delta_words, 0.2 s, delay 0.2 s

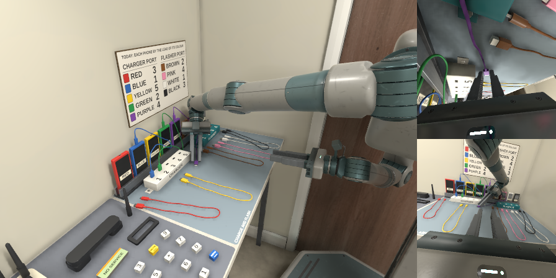R 239 456 735, -86 10 50, 50 -1 87, 26. L -62 549 865, 0 75 -67, 100 0 0, 20. Base. Camera 569, -1 46 89, 100 1 0

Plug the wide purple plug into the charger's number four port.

R right 0 tipaway 0 L down 2 tipaway 0 open 1 B500500500
